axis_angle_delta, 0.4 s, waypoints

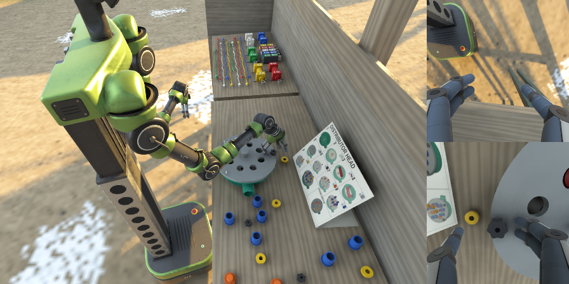R 640 -24 939, 0 1 -100, -99 15 0, 89, tips 0 -70 147, 12 37 147, -12 36 146. L 264 490 927, 0 0 -100, 22 98 0, 79, tips 0 49 145, 12 -47 147, -12 -48 147. Base. Camera 178 -749 1888, 13 68 -72, 96 -27 -7

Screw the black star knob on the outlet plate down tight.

right position: 0.0 0.0 0.0; rotation: -0.01 -0.30 0.95 0.5; gripper: 7.2; thumb: 0.0 1.3 -0.3; index: 0.0 -0.5 0.0; middle: 0.0 -0.4 0.0
left position: 0.0 0.0 0.0; rotation: 0.58 -0.81 0.00 0.1; gripper: 8.0; thumb: 0.0 0.0 0.0; index: 0.0 0.0 0.0; middle: 0.0 0.0 0.0
base: 0.0 0.0 0.0
